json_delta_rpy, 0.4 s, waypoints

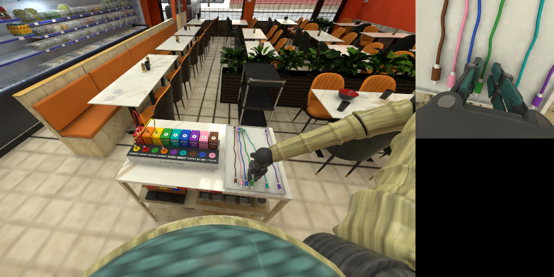R 498 -353 932, 14 -5 -99, -31 -95 0, 24. Base. Head -11 46. Camera 129 -17 1687, 68 -14 -72, -19 -98 0

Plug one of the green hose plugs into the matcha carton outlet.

{"arm": {"position": {"x": -17.3, "y": 4.8, "z": -2.8}, "rotation": {"roll": 2.4, "pitch": 7.2, "yaw": 0.1}}}
